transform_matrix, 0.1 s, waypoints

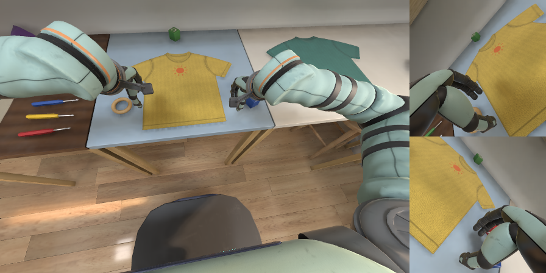R 485 -170 85, -1 0 -100, 100 1 -1, 42, tips 12 12 104, 18 67 105, 3 67 106. L 499 118 127, 0 0 -100, -100 -1 0, 42, tips 13 -12 104, 18 -67 105, 4 -66 106. Base. Head -9 49. Camera 220 -12 437, 40 -10 -91, -14 -99 4
right matrix: -0.007 1.000 -0.005 0.485 1.000 0.007 -0.002 -0.170 -0.002 -0.005 -1.000 0.085; gripper: 0.042; thumb: 0.012 0.012 0.104; index: 0.018 0.067 0.105; middle: 0.003 0.067 0.106
left matrix: 0.010 -1.000 0.001 0.499 -1.000 -0.010 0.001 0.118 -0.001 -0.001 -1.000 0.127; gripper: 0.042; thumb: 0.013 -0.012 0.104; index: 0.018 -0.067 0.105; middle: 0.004 -0.066 0.106
base: 0.000 0.000 0.000
head: -0.150 0.849

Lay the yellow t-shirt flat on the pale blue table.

right matrix: 0.000 1.000 -0.001 0.487 1.000 0.000 0.001 -0.134 0.001 -0.001 -1.000 0.052; middle: 0.003 0.066 0.105
left matrix: 0.001 -1.000 -0.001 0.490 -1.000 -0.001 0.001 0.132 -0.001 0.001 -1.000 0.064; gripper: 0.041; middle: 0.004 -0.066 0.105
base: 0.000 -0.001 0.000
head: -0.150 0.843
